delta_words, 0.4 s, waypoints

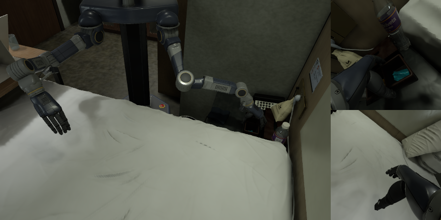R -423 656 631, 0 100 0, 76 0 -65, 96, tips 15 -10 124, 21 103 125, 4 104 125, -13 103 122, -28 102 103. L 507 925 880, 0 100 0, -94 0 35, 89, tips 15 5 124, 24 -98 126, 6 -99 125, -10 -40 64, -21 -39 59. Base. Camera 1481, 1 68 73, 100 -1 0

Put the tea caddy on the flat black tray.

R right 0 tipaway 0t500499499i500500500m500500501r500500500l500500500 L left 7 up 57 away 4 cw 1i500500500m500501500r500500502l500500500 B500500500
